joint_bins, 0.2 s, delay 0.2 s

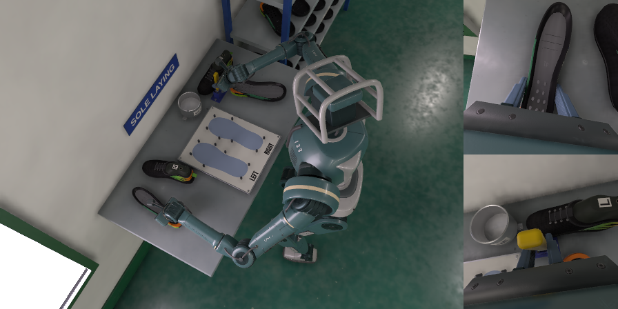R joints 48 61 -59 109 -145 71 62, 539 -337 96, 60 -18 -78, -24 -97 3, 21. L joints 41 35 -37 76 -132 65 -2, 617 275 19, 47 -17 -86, -36 -93 -1, 52. Torso joints 416. Base. Camera 110 713 1715, 15 -40 -90, -97 -24 -6

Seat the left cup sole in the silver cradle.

128 128 128 128 128 128 128 104 132 131 129 135 131 137 131 97 128 128 128 128
